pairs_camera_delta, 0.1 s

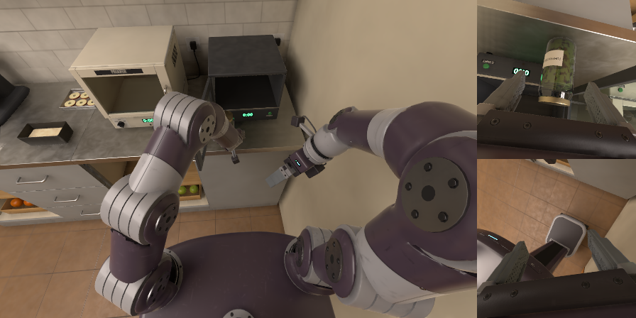R 126 43 560, -41 47 78, 73 -34 59, 94. L -42 -103 838, -7 -18 98, -99 9 -5, 94. Camera 777, 0 -57 -82

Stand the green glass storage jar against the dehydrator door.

R: position x=+0 y=+0 z=+0 rotation rx=+0.1 ry=+0.1 rz=+0.0 | L: position x=+9 y=+25 z=-33 rotation rx=-0.5 ry=-0.4 rz=+0.2
